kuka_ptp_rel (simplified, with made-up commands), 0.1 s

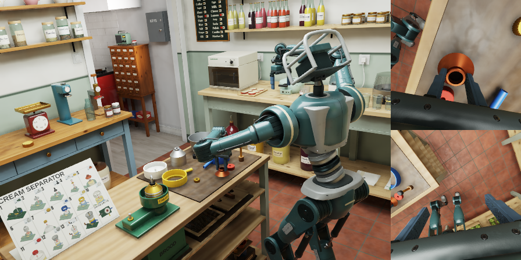R joints 137 33 -118 81 -53 98 -140, 476 -203 397, 0 0 -100, 0 -100 0, 110. L joints 59 63 -73 112 -106 85 -10, 405 285 48, 0 -1 -100, 84 54 0, 37. Torso joints 387. Base. Camera -955 1119 870, 83 -43 -35, -49 -87 -10

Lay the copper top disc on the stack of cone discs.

L: PTP_REL {A1 1.41, A2 1.49, A3 1.26, A4 0.96, A5 2.01, A6 1.77, A7 -0.71}
L: GRIP(28.4)
